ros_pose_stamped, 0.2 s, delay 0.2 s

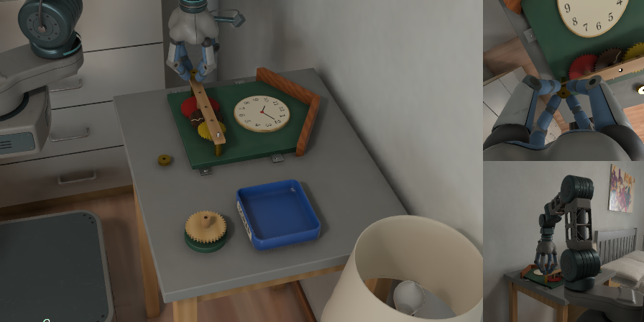R 502 -41 70, 0 0 -100, -90 -43 0, 21, tips 0 -20 157, 20 0 157, 0 20 157, -20 0 157. Base. Camera 256 -1266 937, 21 71 -67, 97 -25 4
pose: {position: {x: 0.5016, y: -0.0405, z: 0.0695}, orientation: {x: -0.847, y: 0.532, z: 0.000, w: 0.001}}
gripper: {position: 0.0214}
thumb: {thumb_x: 0.0000, thumb_y: -0.0201, thumb_z: 0.1568}
index: {index_x: 0.0203, index_y: 0.0000, index_z: 0.1572}
middle: {middle_x: 0.0000, middle_y: 0.0202, middle_z: 0.1567}
ring: {ring_x: -0.0201, ring_y: 0.0000, ring_z: 0.1567}
base: {forward: 0.0000, left: 0.0000, turn_left: 0.000}

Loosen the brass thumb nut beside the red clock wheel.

pose: {position: {x: 0.5016, y: -0.0405, z: 0.0694}, orientation: {x: -0.921, y: 0.389, z: 0.000, w: 0.001}}
gripper: {position: 0.0064}
thumb: {thumb_x: 0.0000, thumb_y: -0.0101, thumb_z: 0.1518}
index: {index_x: 0.0029, index_y: 0.0000, index_z: 0.1484}
middle: {middle_x: 0.0000, middle_y: 0.0045, middle_z: 0.1487}
ring: {ring_x: -0.0053, ring_y: 0.0000, ring_z: 0.1486}
